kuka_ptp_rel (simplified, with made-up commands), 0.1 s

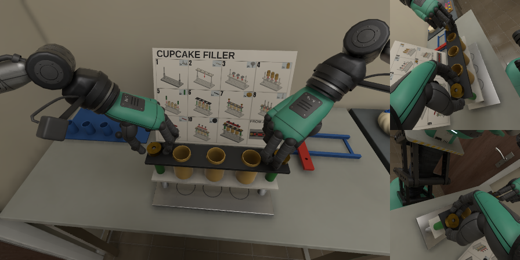R joints 99 52 -94 107 128 -81 -82, 372 -115 992, -1 0 -100, -68 73 0, 35, tips 14 22 124, 24 72 126, 6 72 125, -10 41 62, -21 39 57. L joints 83 82 -77 136 102 -56 -21, 344 155 991, 0 0 -100, -32 95 0, 35, tips 15 -22 124, 24 -72 125, 6 -72 125, -10 -40 62, -22 -40 57. Torso joints 269. Base. Head 11 43. Camera 123 16 1320, 65 14 -75, 19 -98 -2

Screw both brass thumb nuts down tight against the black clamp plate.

R: PTP_REL {A1 0.54, A2 -3.69, A3 -0.75, A4 -2.47, A5 -0.16, A6 -5.24, A7 -7.96}
R: GRIP(35.2)
R: SET_ring({ring_x 0.1, ring_y -0.5, ring_z 2.1})
L: PTP_REL {A1 -0.13, A2 0.37, A3 -0.07, A4 0.77, A5 -1.82, A6 0.30, A7 2.77}
L: SET_ring({ring_x 0.1, ring_y 0.6, ring_z 1.5})
